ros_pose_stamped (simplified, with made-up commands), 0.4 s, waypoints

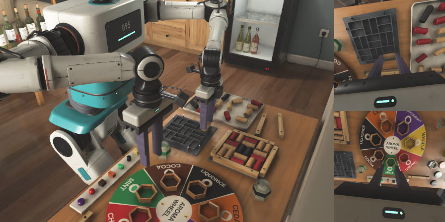R 400 -300 167, 0 0 -100, -17 -99 0, 40. L 429 65 48, 0 0 -100, 9 100 0, 44. Base. Camera 688 -773 668, -38 75 -55, 89 45 -1
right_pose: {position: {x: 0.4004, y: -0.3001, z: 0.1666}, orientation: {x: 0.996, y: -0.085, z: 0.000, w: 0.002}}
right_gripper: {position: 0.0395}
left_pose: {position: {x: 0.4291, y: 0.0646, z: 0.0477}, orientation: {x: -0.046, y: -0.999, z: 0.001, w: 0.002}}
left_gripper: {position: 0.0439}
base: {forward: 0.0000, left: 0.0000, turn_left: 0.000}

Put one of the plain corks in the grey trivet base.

right_pose: {position: {x: 0.4003, y: -0.3001, z: 0.1667}, orientation: {x: 0.996, y: -0.085, z: 0.000, w: 0.002}}
left_pose: {position: {x: 0.4291, y: 0.0653, z: 0.0268}, orientation: {x: -0.046, y: -0.999, z: 0.001, w: 0.001}}
left_gripper: {position: 0.0362}
